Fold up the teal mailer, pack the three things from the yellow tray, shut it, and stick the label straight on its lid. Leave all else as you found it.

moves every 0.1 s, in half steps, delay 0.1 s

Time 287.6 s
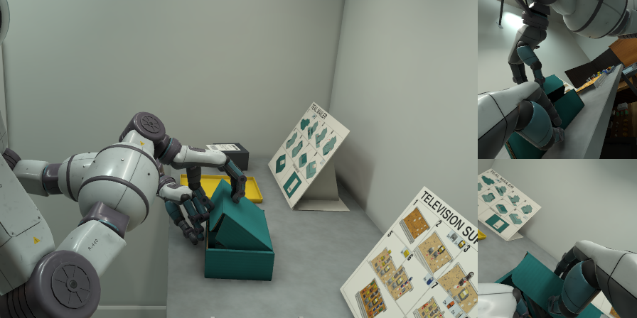C519 R502619529545589504587455520043t522526653i530589655m506589654e440618411 L489650535548574453447567551000t522456653i524428655m508445593e340636581

R488532498500500477500
R488530498499500479500
R493522499500500487500t500503500i501498499 Lm500500499
R497512500499500494500
R503504500t500501500
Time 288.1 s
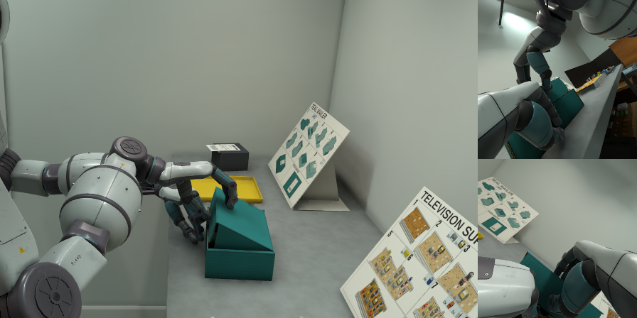C519 R500623529557582504580443519041t522528653i530590654m506589654e435621408 L489650535548574453447567551000t522456653i524428655m508445593e340636581

Ri500498500
R503504500501500498500t499500500 L498498506t500502501i500498500
R501514498500500490500e498500490 L481476533t500506501i499495500m500501500
R501524496501500483500 L467452563500498500500t500509500i499491499
R500522497499500494500t499500500 L472438583500492500500t500510500i499490500
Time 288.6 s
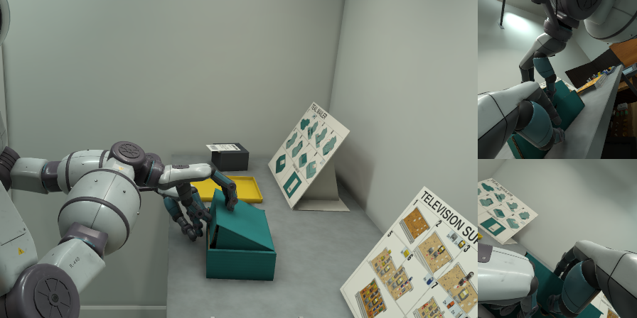C519 R501626529562578504576438519041t521528653i530589654m506589654e435621406 L486645541548574454446567551006t522461654i524423655m508446593e337634585

R496512499499500514500i499498500 L488438585500482500500i499493500
R497504500497500529500 L509438584500472500500
R494504501497500536500t500499500 L522440584500466500500e488494508
R493504499498502537500t501499500 L529438585500464500500e497500500
R493504499497502539500 L525442587500464500500
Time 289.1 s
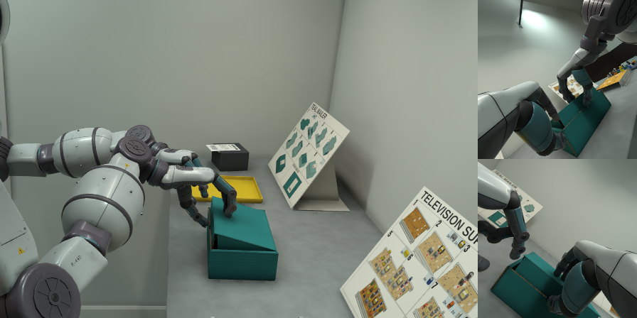C519 R499628529544590503588457520042t521527653i529589655m506590655e436621409 L488629564558574466436567537016t522467653i523417655m508446593e332631591

R493506499497500539500i500498500e518494522 L508462594501468498500
R494502501497500539500 L492486605501472498500
R494504501497500539500 L483500610500476497500
R493508502498500537500 L482500611500478497500e469494506
R493510502499500536500 L480500610501478498500e473494504
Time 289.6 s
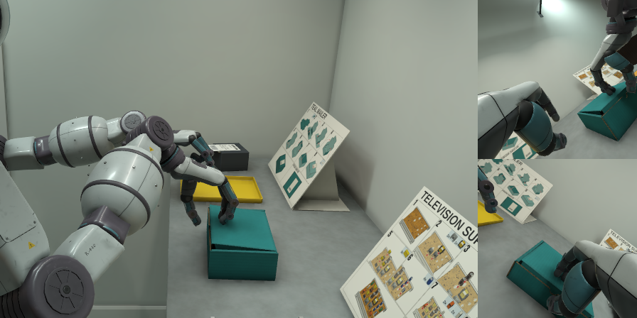C519 R496630529512599501597488521042t521527653i529589655m506589655e439620416 L487623591565574480430568521016t522467653i523417655m508446593e326629594

R493512499499500533500 L481500609500476500500e478494505
R496506499498500522500 L483498610501476498500e482492506
R498504499i501499500 L480502610501478498500e485494506
Ri501500500 L480500610501478498500e489494504
Ri500501500 L481500609500478500500e493496505
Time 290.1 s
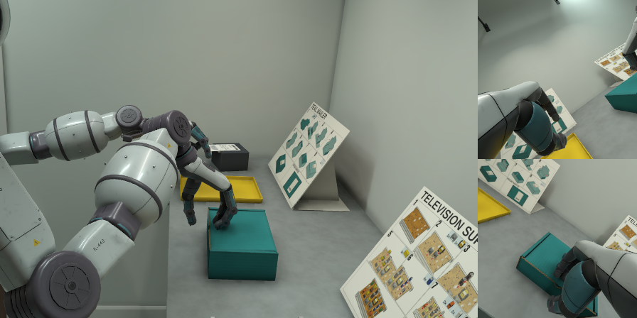C519 R494632528496600500598504521042t521527653i530588655m506589655e440620419 L482623620568573493427568507016t522467653i523417655m508446593e322627596

L483498610500476500500
Ri500501500 L483502610502476501500
Ri500501500 L483500610503478500500
L481498609501478498500e507496508
L481498609501478498500e512500504
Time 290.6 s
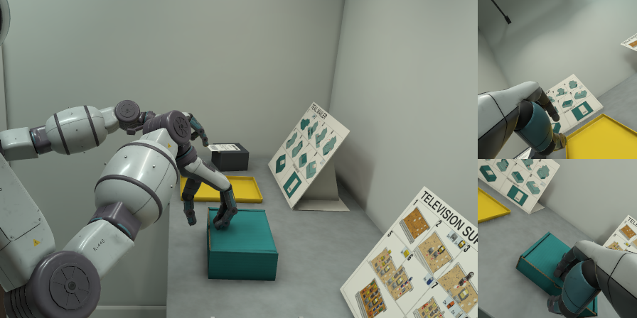C519 R494631528496600500598504521042t521527653i530589655m506589655e440620419 L477623649569573506428569493016t522467653i523417655m508446593e322625599

L481500609501476498500
R500502500 L483500610503476500500
L483500610500478500500
L483498610500478500500e526496513
L484500603500478500500
